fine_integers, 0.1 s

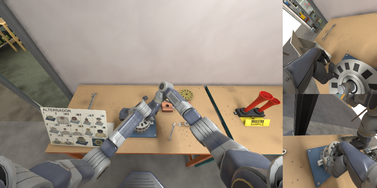R 477 -70 120, -1 0 -100, -66 75 0, 6, tips 18 32 107, 18 62 108, 7 43 74, -10 40 66, -21 40 59. L 475 92 121, 0 1 -100, -42 -91 -1, 5, tips 18 -32 106, 18 -62 108, 6 -43 74, -10 -40 66, -21 -39 59. Base. Head 0 50. Camera 111 -1 811, 64 0 -77, 0 -100 0
47681,-6950,11991,11032,-29318,-4,591,1771,3181,10665,1795,6223,10798,670,4321,7382,-1018,4028,6633,-2125,3959,5916,47478,9212,12068,-30612,6658,61,547,1773,-3200,10634,1809,-6188,10820,578,-4307,7415,-959,-4010,6592,-2139,-3914,5946,0,0,0,13,8715

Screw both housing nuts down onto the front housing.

47745,-7107,11715,10937,-29431,38,43,1765,3612,10665,1895,5794,10792,669,4327,7398,-1021,4028,6628,-2088,3962,5933,47527,9162,11710,-30692,6681,29,0,1698,-3639,10607,1909,-5688,10820,569,-4316,7434,-962,-4001,6594,-2080,-3926,5892,10,15,-2,9,8710
